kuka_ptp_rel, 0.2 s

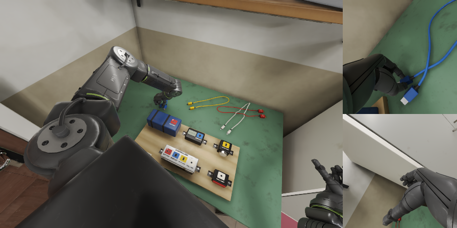R joints -13 42 -14 131 -36 -43 172, 493 -243 238, 85 52 9, 52 -82 -22, 81, tips 13 -10 103, 17 89 104, 3 83 105, -11 87 103, -24 88 86. L joints 83 48 -127 76 72 -78 141, 472 445 19, -8 -2 -100, 24 -97 1, 2, tips 12 -28 104, 16 -48 105, 5 -38 53, -8 -35 48, -18 -35 43. Torso joints 775. Base. Head 40 53. Camera 109 48 636, 46 39 -80, 65 -76 0

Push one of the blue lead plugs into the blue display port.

R: GRIP(61.7)
R: SET_index({index_x -2.7, index_y 0.0, index_z 0.0})
R: SET_middle({middle_x 1.5, middle_y -30.0, middle_z -29.3})
R: SET_ring({ring_x 1.5, ring_y -40.6, ring_z -29.4})
R: SET_little({little_x 4.6, little_y -40.8, little_z -10.3})
L: GRIP(0.0)
L: SET_thumb({thumb_x 1.0, thumb_y 0.1, thumb_z 0.1})
